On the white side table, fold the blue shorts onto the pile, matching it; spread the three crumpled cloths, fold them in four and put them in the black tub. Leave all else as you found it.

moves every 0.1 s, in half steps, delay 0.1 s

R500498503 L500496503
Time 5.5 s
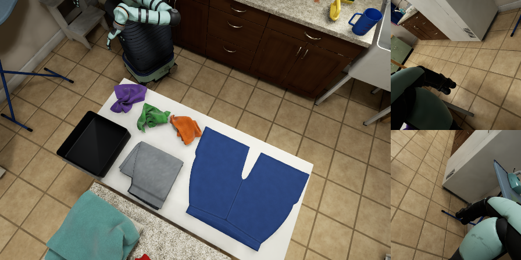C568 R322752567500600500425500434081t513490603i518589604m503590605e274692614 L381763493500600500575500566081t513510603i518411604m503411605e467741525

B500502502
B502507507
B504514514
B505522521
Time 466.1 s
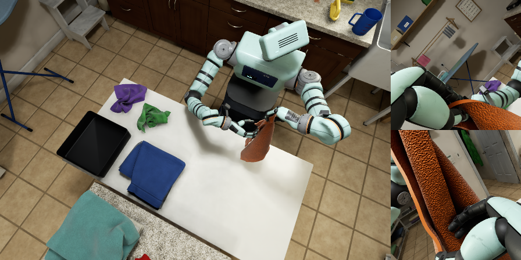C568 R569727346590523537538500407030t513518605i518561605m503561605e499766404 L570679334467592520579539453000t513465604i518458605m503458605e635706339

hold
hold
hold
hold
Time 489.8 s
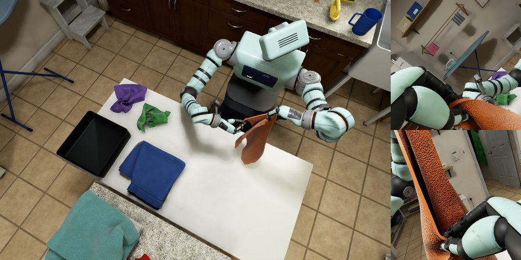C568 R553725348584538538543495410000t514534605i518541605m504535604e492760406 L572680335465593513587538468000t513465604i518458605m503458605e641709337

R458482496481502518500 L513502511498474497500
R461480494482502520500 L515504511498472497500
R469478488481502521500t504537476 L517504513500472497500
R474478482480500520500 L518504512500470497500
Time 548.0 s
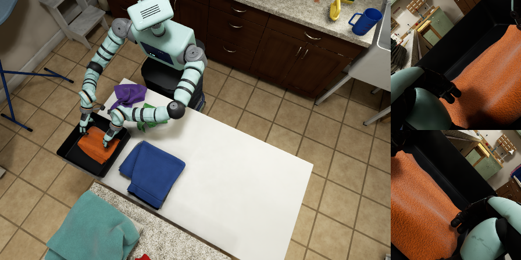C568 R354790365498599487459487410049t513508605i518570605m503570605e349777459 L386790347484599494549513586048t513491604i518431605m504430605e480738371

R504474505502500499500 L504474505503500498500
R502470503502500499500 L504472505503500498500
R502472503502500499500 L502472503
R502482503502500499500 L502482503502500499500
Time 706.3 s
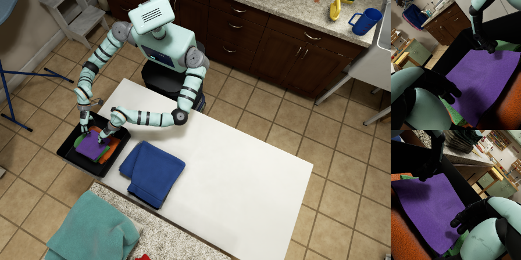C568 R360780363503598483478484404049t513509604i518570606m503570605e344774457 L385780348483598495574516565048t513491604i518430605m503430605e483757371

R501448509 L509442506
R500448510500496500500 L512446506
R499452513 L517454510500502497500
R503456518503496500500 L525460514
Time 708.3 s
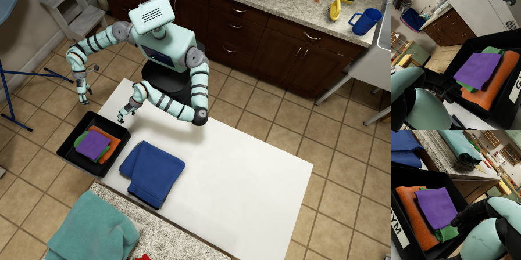C568 R362756394504599486494486401050t513508604i518571605m503571605e329758474 L416756368486599495577514562049t513492604i518429605m503430605e508742365

hold
B496500500
L501496502 B485500500
B470500500
B456500500
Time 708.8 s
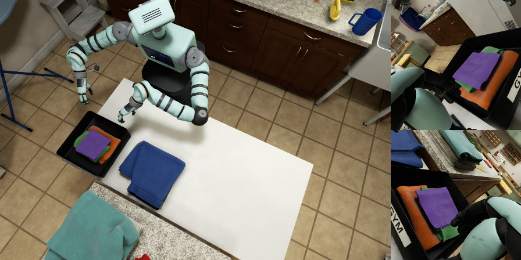C568 R364757398504599487494487401050t513508604i518571605m503571605e332758480 L418757372486599496577513562049t513492604i518429605m503430605e511741370

B448499500
B445499500
B447500500
B455500499
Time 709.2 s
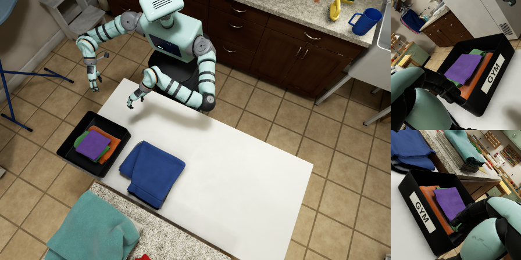C568 R374755419504599485494486401050t513508604i518571605m503571605e342758501 L428755393486599495577514562049t513492604i518429605m503430605e520741391

B467500499
R498502494 B483500500
hold
hold
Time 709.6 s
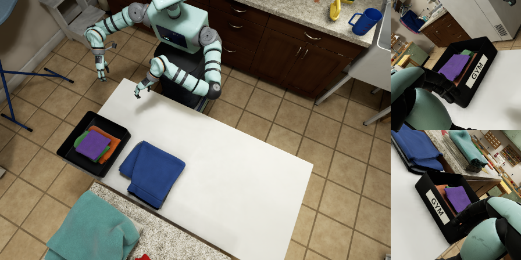C568 R379755430504599485494486401050t513508604i518571605m503571605e346759509 L433755404486599495577514562049t513492604i518429605m503430605e524742400

hold
hold
hold
hold
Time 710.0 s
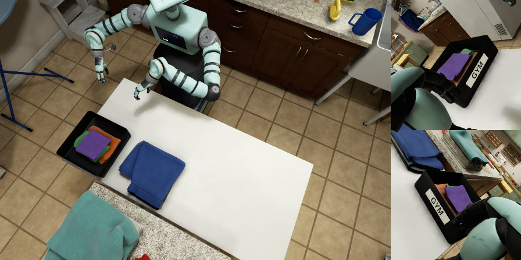C568 R379756429504599486494486401050t513508604i518571605m503571605e346758509 L433756403486599495577514562049t513492604i518429605m503430605e524741399

hold
hold
hold
hold
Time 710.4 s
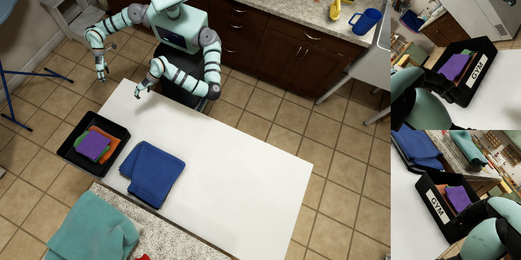C568 R379756429504599486494486401050t513508604i518571605m503571605e346758509 L433756403486599496577514562049t513492604i518429605m503430605e524742399

hold
hold
hold
hold
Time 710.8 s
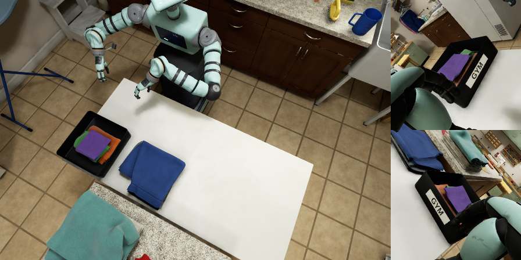C568 R379756429504599486494486401050t513508604i518571605m503571605e346758509 L433755403486599495577514562049t513492604i518429605m503430605e524742399

hold
hold
hold
hold
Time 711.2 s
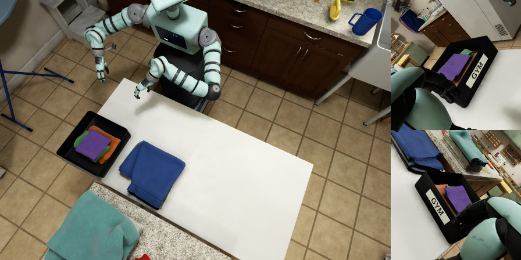C568 R379756429504599486494486401050t513508604i518571605m503571605e346758509 L433756403486599495577514562049t513492604i518429605m503430605e524742399

hold
hold
hold
hold
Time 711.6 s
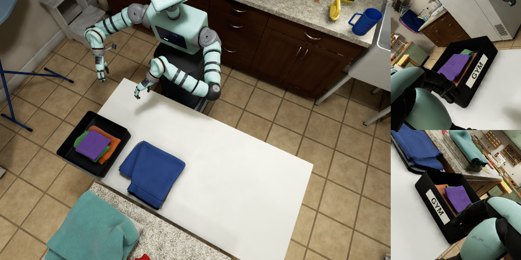C568 R379756429504599486494486401050t513508604i518571605m503571605e346758509 L433756403486599495577514562049t513492604i518429605m503430605e524742399

done
